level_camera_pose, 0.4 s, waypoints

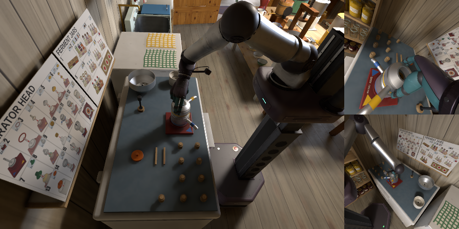R 68 640 593, -3 99 -12, -33 -12 -94, 89, tips 14 -6 125, 23 99 125, 6 98 126, -10 43 56, -22 41 51. Base. Camera 801, 3 77 64, 100 -4 0
R517660398497599488467488406089t500500500i500500500m500500500r500500500l500500500 B500500500

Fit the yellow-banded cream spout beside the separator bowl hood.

R517664399498599488468488406074t501538501i498477502m501481499r500500501
